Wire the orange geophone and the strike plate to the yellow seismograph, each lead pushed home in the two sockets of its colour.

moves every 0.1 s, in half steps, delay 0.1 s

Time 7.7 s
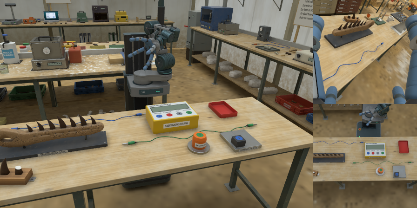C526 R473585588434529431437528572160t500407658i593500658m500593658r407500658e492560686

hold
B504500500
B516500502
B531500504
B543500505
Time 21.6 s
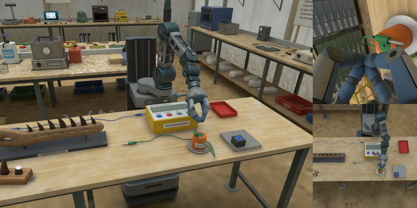C526 R552635484512566426574544551005t500487655i511500655m500511655r489500655e516550583

R499504496510498503500t500481502i521500503m500521502r479500503
R496506493522498504500
R495508490536496507500m500510501r490500501
R491510487543496509500
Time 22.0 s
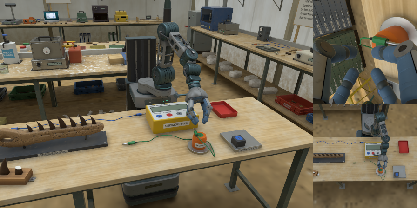C526 R551637483511577437572538559043t500469657i531500658m500531657r469500658e515550579

R491510487549494511500
R492512485551494511500
R490514484551494511500
R490514484550496509500
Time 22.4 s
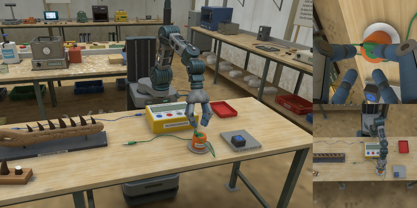C526 R549640481506595468567520572044t500468657i532500658m500532657r468500658e517554564

R491512487548496508500
R493510489541496508500
R494508492529496507500
R497504495518498503500
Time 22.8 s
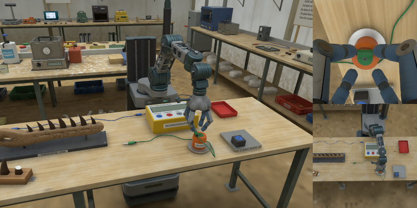C526 R548642480500600497564502577044t500468657i532500658m500532657r468500658e520563547

hold
hold
hold
R500510500
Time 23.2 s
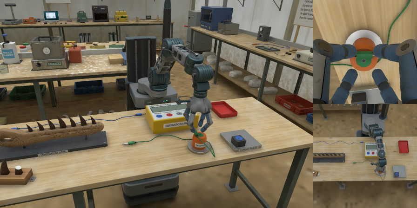C526 R548642480500600500564500577044t500468657i532500658m500532657r468500658e520565545

R500522500
R500530500
R500530500
R500524500
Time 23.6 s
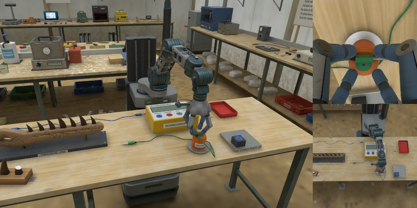C526 R548648479500600500564500577044t500468657i532500658m500532657r468500658e520565544

R500516500
hold
hold
Rt500505500i494500500m500495500r506500500
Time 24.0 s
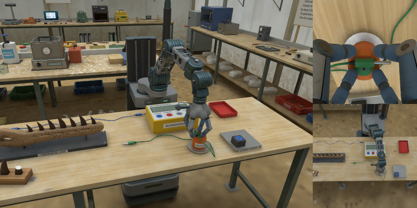C526 R548650479500600500564500577044t500468657i532500658m500532657r468500658e520566543

hold
Rt500505500i494500500m500495500
Rt500505500i494500500m500495500r506500500
Rt500505500i494500500m500495500r506500500
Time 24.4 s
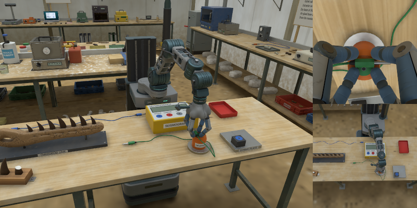C526 R548650479500600500564500577033t500474657i526500658m500526657r474500658e520566543

Rt500505500i494500500m500495500r506500500
Rt500505500i494500500m500495500r506500500
Rt500501499i498500499m500499499r502500499
Rt500506497i490500495m500490495r511500495
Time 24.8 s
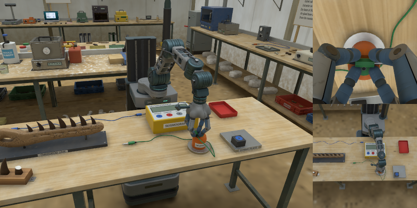C526 R548649479500600500564500577026t500478658i522500659m500523658r478500659e520566544

Rt500512493i481500489m500481490r520500489
Rt500516492i476500486m500476487r525500486
Rt500514493i477500487
Rr523500487
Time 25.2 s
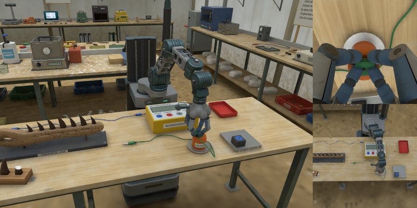C526 R548650479500600500564500577021t500480656i519500657m500521656r480500657e520566543

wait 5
Rt500509496i483500492m500483492r518500491
Rt500503499i494500498m500494498r506500498
Rt500499501i498500500m500499500r503500499
Rt500505497i488500494m500489495r512500494
Rt500512494i479500488m500480489r521500488
Rt500514492i476500486m500477487r524500486
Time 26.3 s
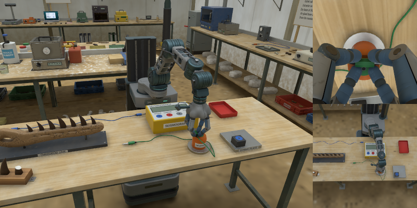C526 R548650479500600500564500577021t500480656i519500657m500521656r480500657e520566543

Rt500513494i477500487
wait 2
R500490500
R500478500
R499462502
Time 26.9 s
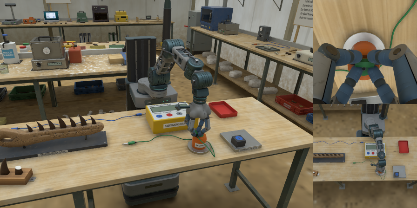C526 R548648479500600500564500577021t500481656i519500657m500520656r481500657e520565544

R500452500
R500466500
R500486500
hold
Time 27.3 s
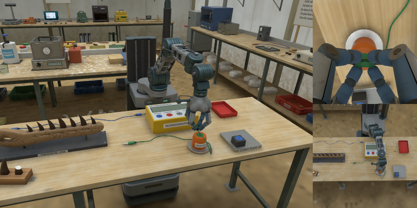C526 R548641480500600500564500577021t500481656i519500657m500520656r481500657e520564545

hold
hold
hold
R511498512500508500500
R527494529500518500500
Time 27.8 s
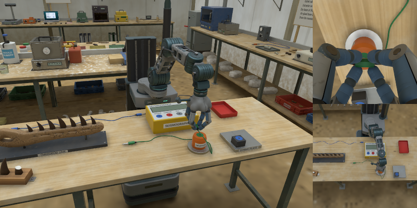C526 R548641480500600500564500577021t500481656i519500657m500520656r481500657e520564546

R548490550500532500500
R560488564500542500500
R570488573500548500500e540482556
R575492575500552500500
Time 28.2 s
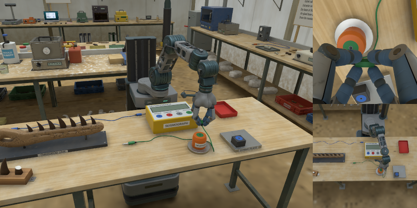C526 R558639491500600500581500558021t500481656i519500657m500520656r481500657e526560555

R584502576502558501500
R589512571502562501500
R594520570500564500500
R598524571500566500500
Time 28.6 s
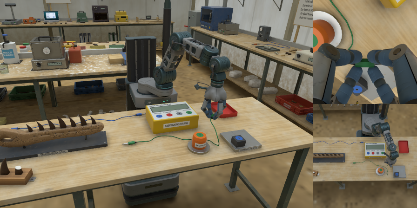C526 R576640506500600500598500519021t500481656i519500657m500520656r481500657e536559564

R598526569500566500500
R599526568500566500500
R596528563501560498500
R590532556501550498500
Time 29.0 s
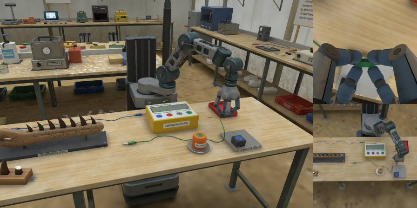C526 R597646521499600500596501472021t500481656i519500657m500520656r481500657e549563570

R583540544501538498500
R579546536500528500500
R574548531500522500500
R570548530501520498500
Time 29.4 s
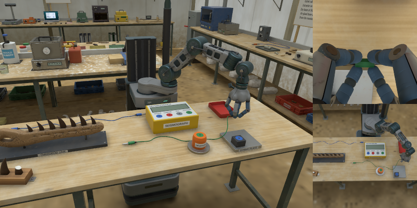C526 R615654530499600500585501448021t500481656i519500657m500520656r481500657e561571572

R556544523501516498500
R537542515499510498500
R517538505499506498500
R504532501t500509496i483500491m500483492r517500492
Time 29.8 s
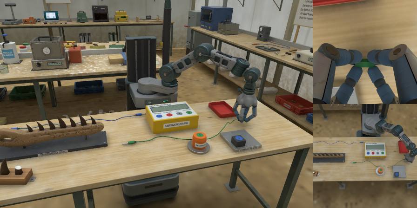C526 R625664534500600500580500440021t500481656i519500657m500520656r481500657e568578572

R500522500t500503499i494500498m500494498r506500498
R500512500t500499500i501500500m500501500r499500500
R500504500t500497500i503500500m500503500r497500500
Rt500495499i505500499m500505499r495500499
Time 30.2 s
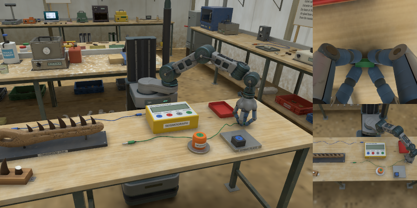C526 R626668534500600500579500439024t500479656i521500657m500522657r479500657e568579572

R499496498t500489501i512500500m500510500r489500500
R498488499t500489501i512500500m500510500r489500500
R498470499t500494502i508500501m500506501r493500501
R496456499501500496500i502500500
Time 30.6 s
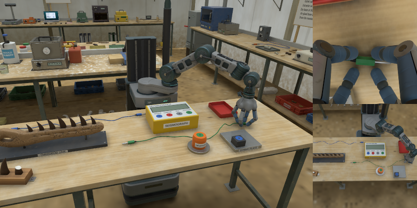C526 R625666534500600500579500439044t500468657i531500657m500531657r469500657e568578572

R487454496503500484500
R475460494505500470500
R460472494506500452500e410430500
R452484494510498438500
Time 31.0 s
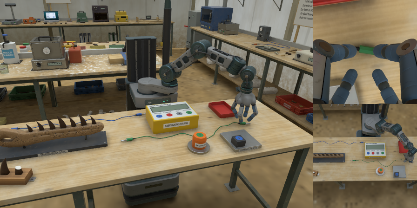C526 R622658533516599502579489439045t500468658i532500657m500532657r468500658e555566572

R449488497512498433500
R447490494512500433500
R449490495510500432500
R453492496509500436500
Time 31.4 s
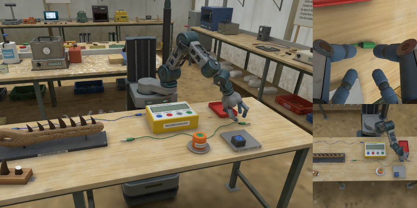C526 R613655532559581508566458438045t500468658i532500657m500532657r468500658e536560566

R462492493509500448500
R475494494507500464500
R486498498504500480500
hold
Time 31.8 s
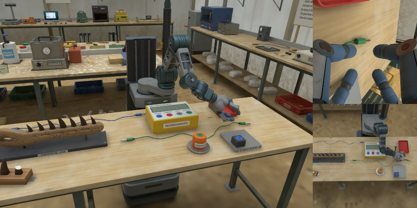C526 R607653531581557510549442435045t500468658i532500657m500532657r468500658e528563555

hold
hold
R508504502500502500500
R517510507500506500500
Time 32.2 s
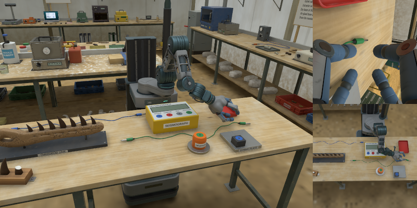C526 R607653531582556510548441435045t500468658i532500657m500532657r468500658e528563554

R531518514500512500500
R543524517500516500500
R547528518500518500500
R547528516500516500500
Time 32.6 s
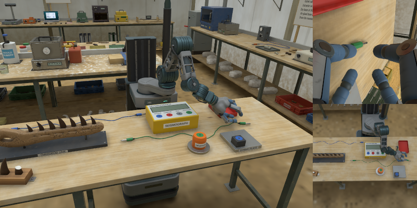C526 R615658534583556502541442430045t500468658i532500657m500532657r468500658e535565557

R540526512500512500500
R531522507500508500500
R522520503
R519516499
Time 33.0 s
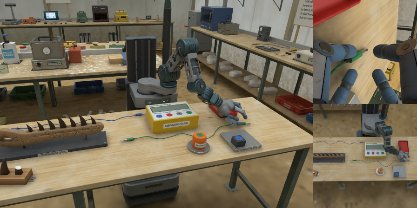C526 R622663536583556497537442427045t500468658i532500657m500532657r468500658e542568558

R513514500
R508510500
hold
hold
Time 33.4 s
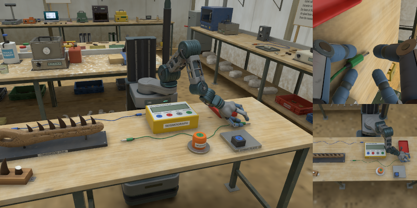C526 R624665536583556497537442428045t500469658i532500657m500532657r469500658e544569557

Rr499500500
hold
Rt500499499
R500502500t500506499i496500500m500495500r505500500
R500504500t500505500
R500504500
R498504499500502500500t500504500i496500500m500495500r505500500
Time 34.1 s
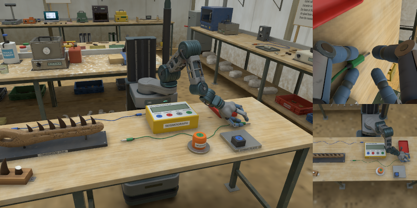C526 R625665536583556497537442427036t500473657i529500657m500528657r473500657e544570557

R498504499t500505500i496500500m500495500r505500500
R498506499t500505500m500495500
R500506500t500504500i496500500m500495500r504500500
R498506499t500499500i496500500m500495500r499500500
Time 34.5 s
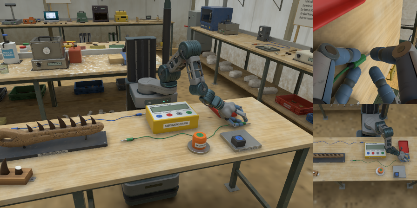C526 R624666536583556496536442427025t500478658i525500657m500522657r478500657e544570557

Ri496500500m500495500
R500506500i496500500m500495500
Ri501500500m500504500
Rm500505500
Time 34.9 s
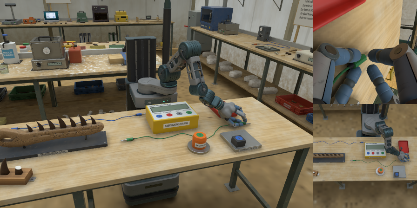C526 R624666536583555496536441427021t500478657i521500657m500518657r478500657e544570556

Ri500500501m500499500
Rt500512494i479500490m500477489r518500491
Rt500525485i461500474m500458472r536500476
Rt500533477i454500459m500453458r547500461
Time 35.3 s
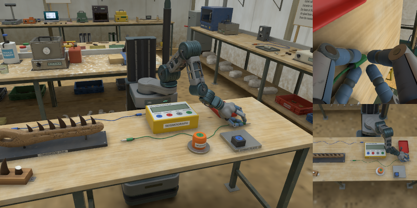C526 R624667536583556496536442427008t500480655i511500653m500507652r481500656e544571556

Ri463500466m500464465r545500462
R500498500t500528482i466500470m500467470r542500466
R500494500t500523486i471500477m500473478r536500474
R500486500t500518490i478500484m500480485r530500481
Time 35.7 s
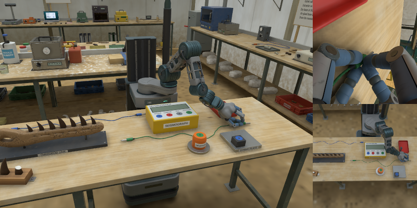C526 R624666536583556496536442427005t500481655i510500652m500505651r481500655e544570557

R500476500t500513494i485500490m500487491r522500487
R500464500t500512494i486500491m500487491r521500488
R500458500t500513494
R499470502
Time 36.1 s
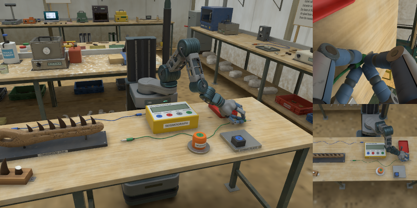C526 R624660536583556496536442427007t500480655i511500653m500506652r481500656e542566561

hold
R500498500
hold
hold
R499486498t500511495i489500494m500490494r518500491
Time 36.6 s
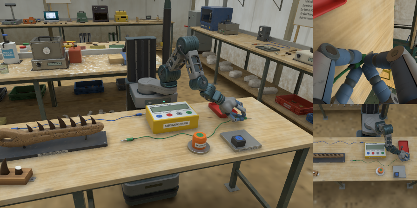C526 R624658536583556496536442427007t500480656i511500653m500506652r481500656e541565562

R497470495498500501500t500509496i492500495m500493496r515500492
R491452487489496507500t500507497i494500497m500495497r513500494
R486442477480490517500t500506497i495500497m500496497r511500494
R476442455467484527500t500507497i494500497r512500494
